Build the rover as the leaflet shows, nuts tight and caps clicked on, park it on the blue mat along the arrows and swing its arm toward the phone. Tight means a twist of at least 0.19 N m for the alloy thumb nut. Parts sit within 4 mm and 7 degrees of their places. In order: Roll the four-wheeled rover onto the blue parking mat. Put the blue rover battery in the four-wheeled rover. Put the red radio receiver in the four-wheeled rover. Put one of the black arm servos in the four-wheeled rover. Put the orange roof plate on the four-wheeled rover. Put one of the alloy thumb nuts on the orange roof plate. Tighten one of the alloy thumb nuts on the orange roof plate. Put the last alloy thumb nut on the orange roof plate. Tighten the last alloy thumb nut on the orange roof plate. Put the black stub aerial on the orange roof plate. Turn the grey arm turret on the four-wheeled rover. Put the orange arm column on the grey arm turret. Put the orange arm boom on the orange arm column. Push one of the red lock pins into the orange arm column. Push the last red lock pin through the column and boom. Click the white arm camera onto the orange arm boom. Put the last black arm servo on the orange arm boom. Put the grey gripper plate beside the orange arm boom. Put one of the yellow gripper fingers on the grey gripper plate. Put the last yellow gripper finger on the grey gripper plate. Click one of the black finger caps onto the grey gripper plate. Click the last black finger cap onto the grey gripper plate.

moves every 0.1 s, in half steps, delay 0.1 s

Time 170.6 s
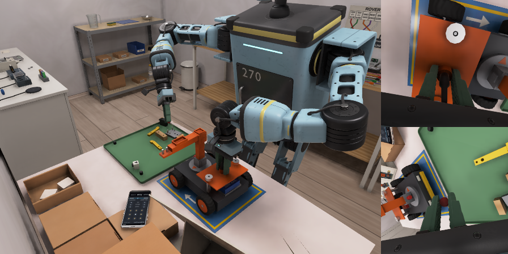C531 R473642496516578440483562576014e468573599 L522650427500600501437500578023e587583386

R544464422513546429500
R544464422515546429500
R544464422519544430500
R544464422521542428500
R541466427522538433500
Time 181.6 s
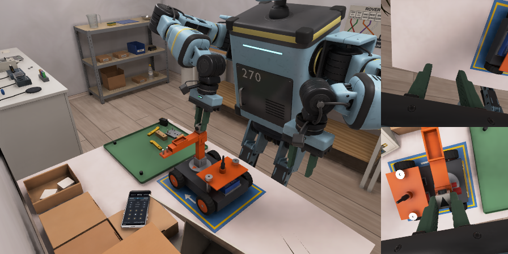C531 R503621448483598488436498577021e473543515 L569620391500600500437500578042e645569381

hold
hold
R500510502
R500516502
R500520502
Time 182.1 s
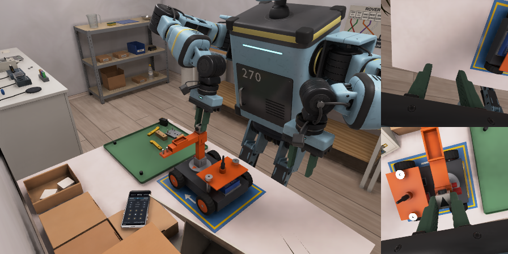C531 R503621448483598488436498577021e473543515 L569620391500600500437500578042e645569381

R500524502
R500524502
hold
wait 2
R498516502
R498510502
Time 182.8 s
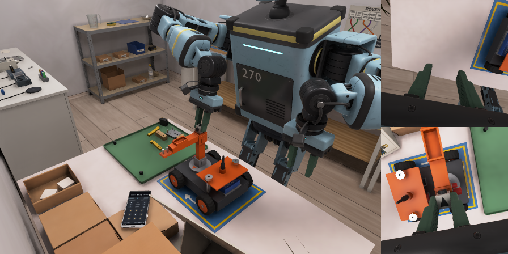C531 R503622448482598487436498577021e473543515 L569620391500600500437500578042e645569381

R498502500
R500496500
R500494500
R500494500
hold
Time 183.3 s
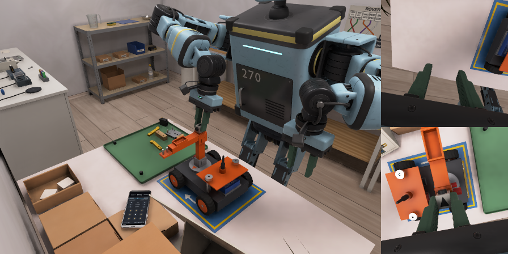C531 R503621448483598488436498577021e472543515 L569620391500600500437500578042e645569381

hold
hold
R500502500
R500506500500500500510
hold
hold
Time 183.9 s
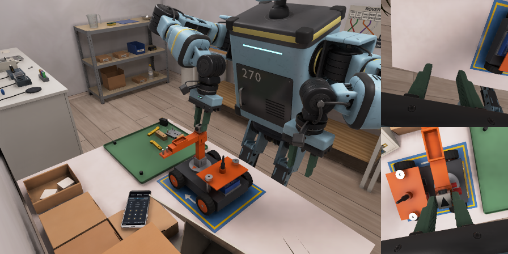C531 R503621448483598488436498577031e472544515 L569620391500600500437500578042e646569381

hold
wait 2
R504480503e503482507
R507460505500502500500
R505450507500506498500
R499456508499512496505
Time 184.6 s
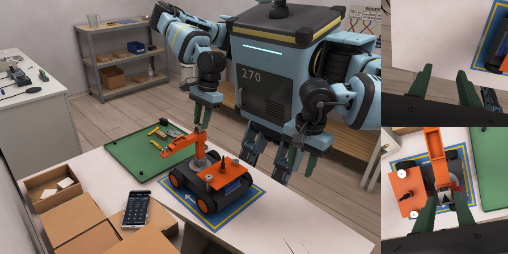C531 R504616448483598488437498578031e473539517 L569620391500600500437500578042e645569381

R479476521499518496500
R458500538499522496500
R437528555499526494500
R423544567499530492500
R418554575499534492500e461528585
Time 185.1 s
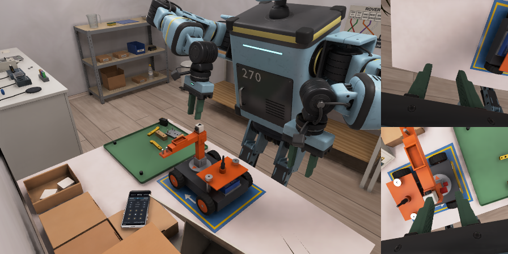C531 R494615458485598490454502589036e466541531 L569620391500600500437500578042e646569381

R418556579499534494500e469528588
R423556586499534494500e472536595
R428554590499536494500e480534596
R439558598501536492500
R448552603501536494500
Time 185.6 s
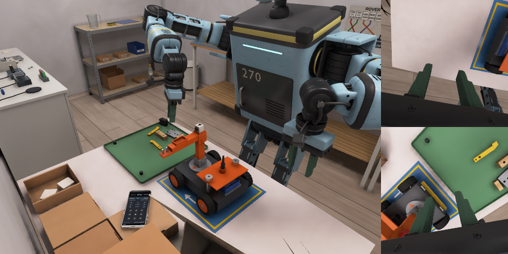C531 R473630481490599493485506599036e459550557 L569620391500600500437500578042e646569381

R457552609501536494500
R467550612501536494500e511552615
R474550618501536494500
R482548619501536494500e535554618
R488546620503536494500e545552616
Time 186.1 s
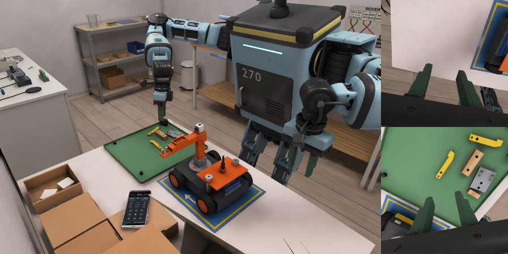C531 R463642508494600496516505599036e461561582 L569620391500600500437500578042e646569381

R490544620503534494500
R492542620503534496500
R493544618503534496500
R494544608503530496500
R494544592503524496500
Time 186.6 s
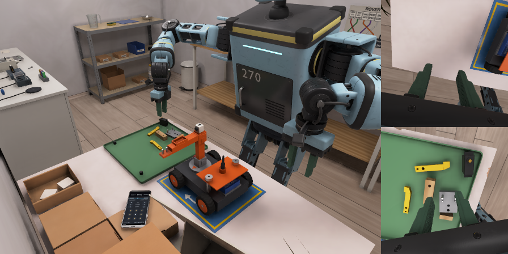C531 R460656543498600499549502587036e480573615 L569620391500600500437500578042e646569381

R495542558502516498500
R498538526502508500500
R499522508
R500508502
hold
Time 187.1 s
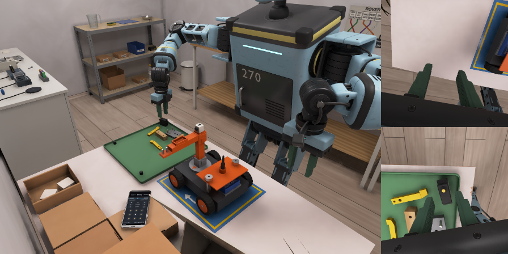C531 R460665554499600500558501581036e484575619 L569620391500600500437500578042e646569381

hold
R502520498500500498500
R505540497
R502548498
R500544498
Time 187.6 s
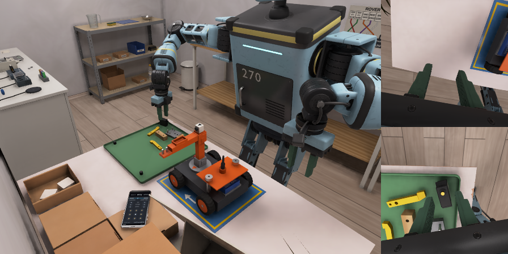C531 R460670554500600500558500582036e480575615 L569620391500600500437500578042e645569381

R500528500
hold
hold
R500498500500500500464
hold
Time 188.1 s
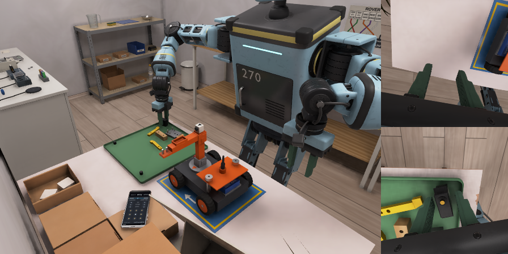C531 R460675554500600500558500582035e479575614 L569620391500600500437500578042e645569381

hold
hold
hold
hold
R500480500
R500458500500498500500
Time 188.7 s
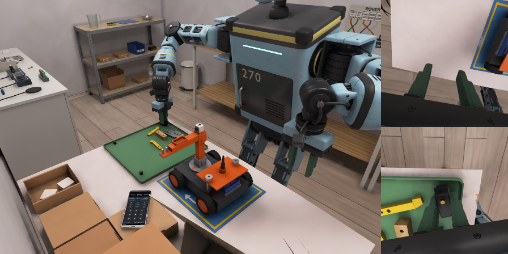C531 R460675554500600501558500582019e479575614 L569620391500600500437500578042e645569381

R501444496500494500500
R504442488502488498500
R508444461502480498500
R512448431500472500500
R518450404500468500500
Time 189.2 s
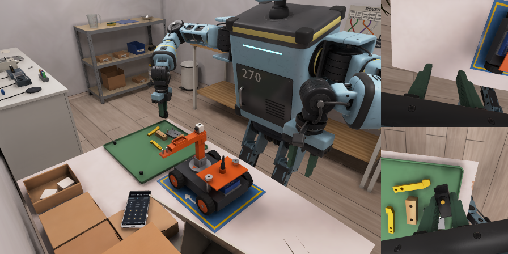C531 R462659546500600501545499589019e479574614 L569620391500600500437500578042e645569381

R523452388500466498500
R526454382502466498500
R525454384500466498500
R523454384500466498500
R523454384500466498500
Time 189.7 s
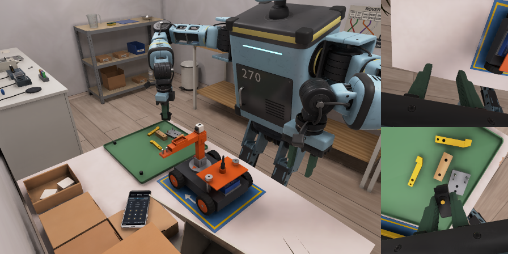C531 R468647518500600502518498598019e465570594 L569620391500600500437500578042e645569381

R523454384500466498500
R523454384498466500500
R525454384498466500500
R525454384500466498500
R523454384500466498500
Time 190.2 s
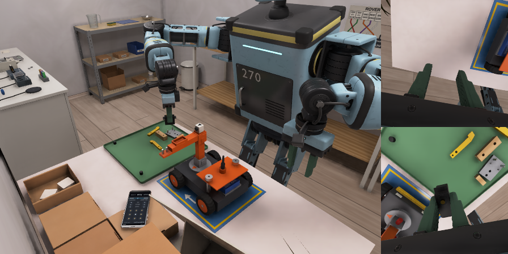C531 R474634487501600502486498599019e456565562 L569620391500600500437500578042e645569381

R523454384500466498500
R523452384498466500500e523476388
R523452384498466500500e530476391
R523454384498466498500e538482392
R524460390500468498500
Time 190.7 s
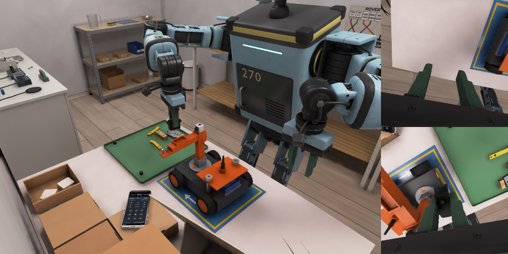C531 R482621452502600504452498588019e463559525 L569620391500600500437500578042e645569381

R521462402498472500500
R516470419498476500500
R510488447500484500500
R504504472500492500500
R499514490
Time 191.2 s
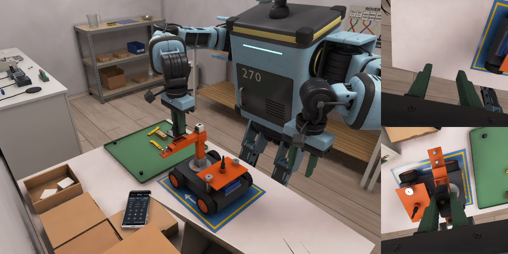C531 R486615434502600504437498578019e473557509 L569620391500600500437500578042e645569381

R500514498
R500510502
hold
hold
hold
R498500502498500502500
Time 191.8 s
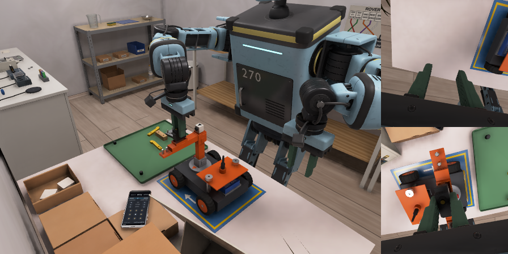C531 R486617434502600504437498577019e473559508 L569620391500600500437500578042e646569381

R497502506
R499504506
R500506502
R500510500
R500514500
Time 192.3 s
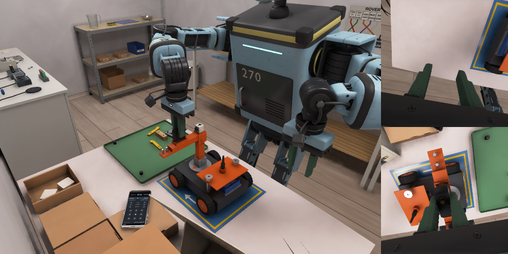C531 R485618435501600503437499577019e472559509 L569620391500600500437500578042e646569381

R500516500
R500514500
R500508500
hold
hold
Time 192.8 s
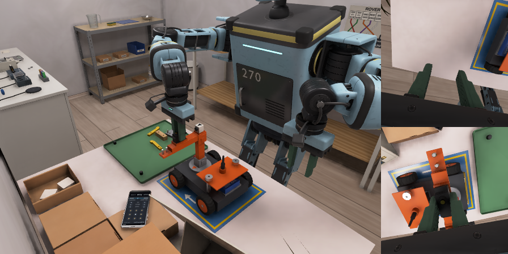C531 R485621435501600503437499577019e472561509 L569620391500600500437500578042e646569381

R500502500500502500510
hold
R500500500500500500500
hold
hold
hold
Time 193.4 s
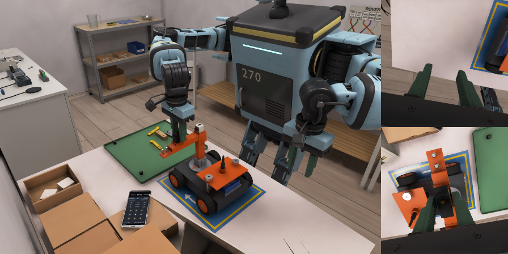C531 R485621435501600503437499578029e472561509 L569620391500600500437500578042e645569381

R500480500
R500458500500502500500
R498438498500510500500
R500432502500518500534
R500446516500522502500
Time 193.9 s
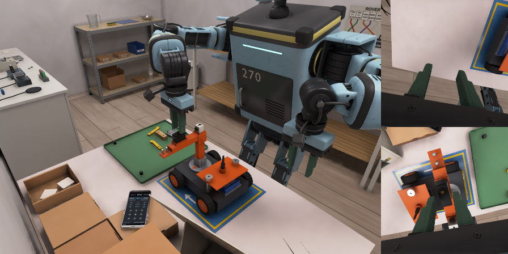C531 R485610435501600502443499582032e473555509 L569620391500600500437500578042e646569381

R497470536500526502500
R491504561500532500500
R490532583500536500500
R489552599502538500500
R491558604500538500500
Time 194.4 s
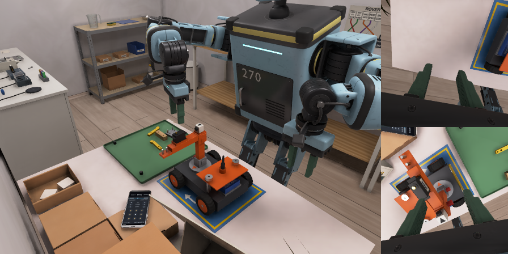C531 R483612452501600502470499595063e464554526 L569620391500600500437500578042e646569381

R490562606500538500500e467516596
R490564608502538500500
R488564607502538500500
R488564607500538500500
R488562607500538502500
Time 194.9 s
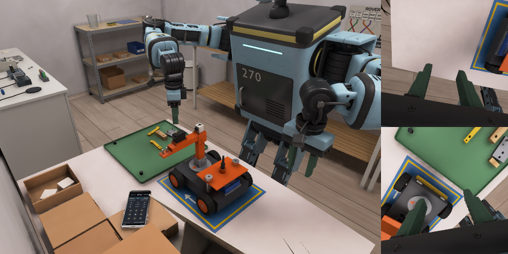C531 R481628478501600501502499600063e458559547 L569620391500600500437500578042e646569381

R490562608502538502500
R490564608502538500500
R488564605500538500500
R488564607500538500500e527526607
R490564606500538500500
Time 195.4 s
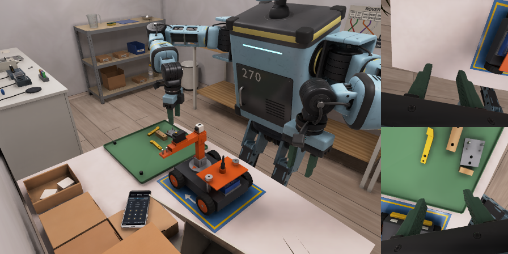C531 R477647510500600501540499591063e460570582 L569620391500600500437500578042e646569381

R492560594500534500500
R492560580500532500500
R494558552500526502500
R496554524502518502500
R499550508502510500500
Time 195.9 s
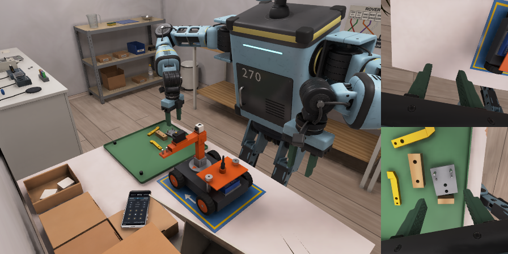C531 R475663528500600500563500578063e467576597 L569620391500600500437500578042e646569381

R500542502
R500524500
hold
hold
R500500500
R500504500
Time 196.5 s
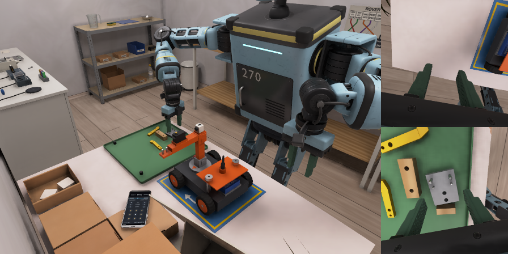C531 R475669528500600501564499577063e466578595 L569620391500600500437500578042e646569381

R500520500498502500500
R498536500e492508485
R498544500
R498542498500500502500
R500524498
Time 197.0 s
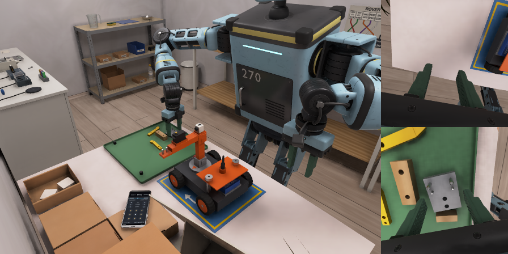C531 R475676528500600500565500576063e464581592 L569620391500600500437500578042e645570381

R502508500
hold
R500500500500500500460
R500500500500500500460
R500500500500500500460
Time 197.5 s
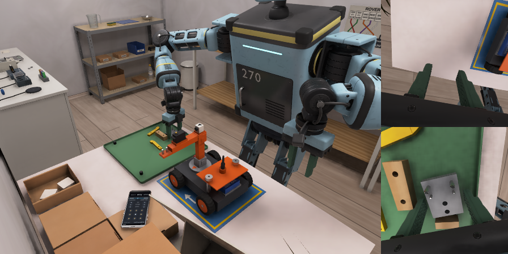C531 R475678528499600500565501576052e464581591 L569620391500600500437500578042e645570381

R500500500500500500490
R500500500500500500490
R500500500500500500490
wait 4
R500480500
R500458500500498500500
R499444496500492500500
R499440490500488498500
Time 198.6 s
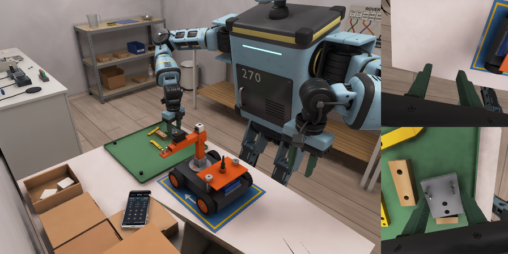C531 R475673528499600500564501577051e465578594 L569620391500600500437500578042e645570381

R497436463500480498500e489472480
R496434435502474500500e473472449
R497432413502470500500e467474422
R497434400500468498500e467474410
R496432394500468500500e472468403
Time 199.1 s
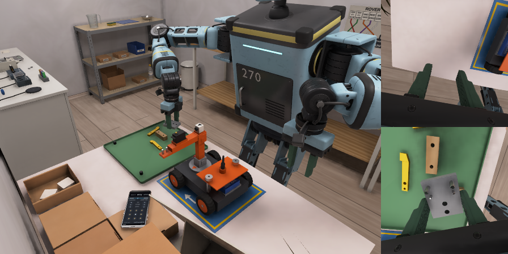C531 R475657515500600500548500588051e461573585 L569620391500600500437500578042e645569381

R496434392500466500500
R494432392500466500500
R496436394500468498500
R496432394500468500500
R496432394500468500500
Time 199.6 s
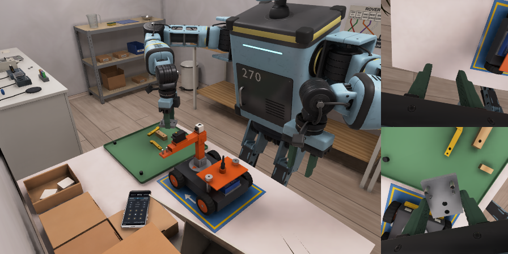C531 R473639487500600501519499598051e456565559 L569620391500600500437500578042e645569381

R496434394500468500500
R496434392498468500500e520468404
R496434394498466500500
R496432394500466500500
R496434394500468500500
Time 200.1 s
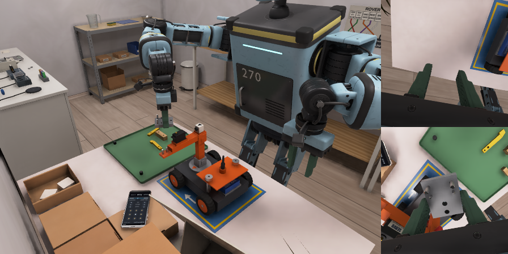C531 R472618455501600501485499599051e463556527 L569620391500600500437500578042e645569381

R496436394498468500500
R495444400498468500500
R495454408500470500500
R496484429500470500500
R496516447498472500500
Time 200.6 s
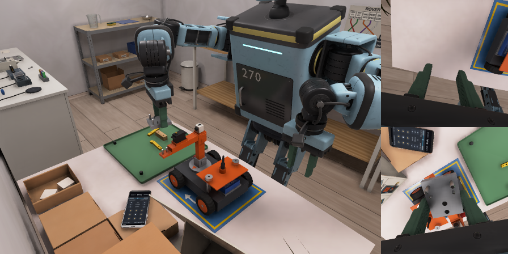C531 R472603429502600503457499590051e479554502 L569620391500600500437500578042e645569381

R494554471498474500500
R498576490500476502500
R498572500500482502500
R500554502498490500500
R500534502
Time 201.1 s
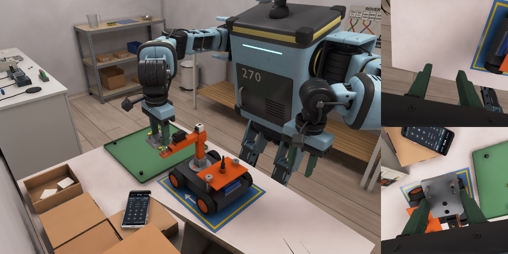C531 R471618423501600502439499579051e481563498 L569620391500600500437500578042e645569381

R500522500
hold
R500504500
hold
hold
R500502500502498498500
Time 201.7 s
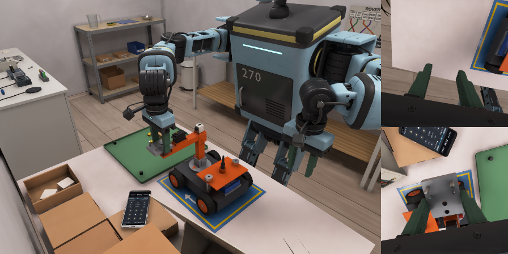C531 R471622423501600502438499578051e480564499 L569620391500600500437500578042e646569381

R502504500
R502510500
R500512500500498500500
R500516500
R502514500
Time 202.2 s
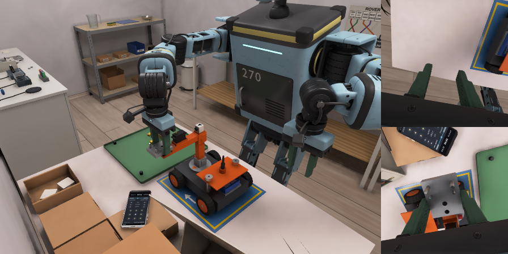C531 R472624423502600503437499577051e481565498 L569620391500600500437500578042e645569381

R502510500
hold
hold
hold
R500506500
R500512500
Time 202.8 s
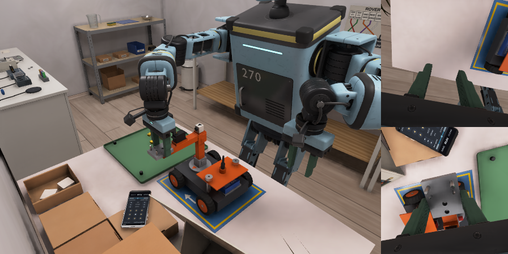C531 R472626423502600503437499577051e481567498 L569620391500600500437500578042e645569381

R500516500
R500514500
hold
hold
hold
R500502502500500500510
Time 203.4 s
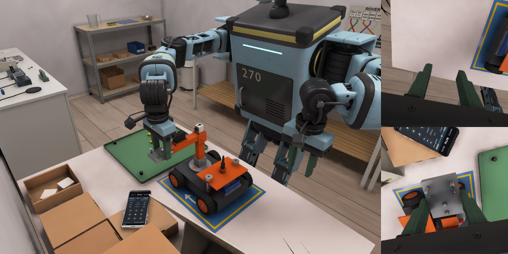C531 R472629423502600503437499577051e481568498 L569620391500600500437500578042e645569381

hold
hold
hold
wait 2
R500480498
R500458498500496500500
